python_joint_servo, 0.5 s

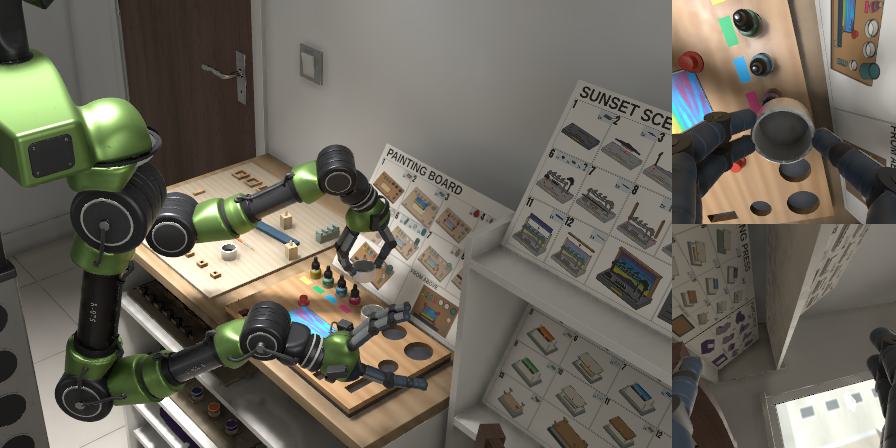R joints 46 -20 141 1 -58 -1, 397 -550 1040, 68 -70 24, -17 17 97, 126, tips 0 -75 146, 12 74 147, -12 74 147. L joints -41 46 73 -13 -82 -162, 604 -205 942, -3 2 -100, 94 -35 -3, 42, tips 0 30 145, 12 -29 146, -12 -29 146. Torso joints 531. Base. Camera -434 -1352 1952, 55 66 -51, 77 -64 1
right.servo_j([0.811, -0.342, 2.467, 0.015, -1.006, -0.011])
right.gripper.move(0.126)
right.move_thumb(0.000, -0.075, 0.146)
right.move_index(0.012, 0.074, 0.147)
right.move_middle(-0.012, 0.074, 0.147)
left.servo_j([-0.718, 0.798, 1.272, -0.226, -1.439, -2.828])
left.gripper.move(0.042)
left.move_thumb(0.000, 0.030, 0.145)
left.move_index(0.012, -0.029, 0.146)
left.move_middle(-0.012, -0.029, 0.146)
torso.move(0.531)
base.move(0.000, 0.000, 0.000)

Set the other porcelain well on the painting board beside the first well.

right.servo_j([0.810, -0.343, 2.468, 0.014, -1.006, -0.011])
left.servo_j([-0.842, 0.986, 0.767, -0.221, -1.113, -2.795])
left.gripper.move(0.027)
left.move_thumb(0.000, 0.020, 0.142)
left.move_index(0.012, -0.020, 0.144)
left.move_middle(-0.012, -0.020, 0.145)
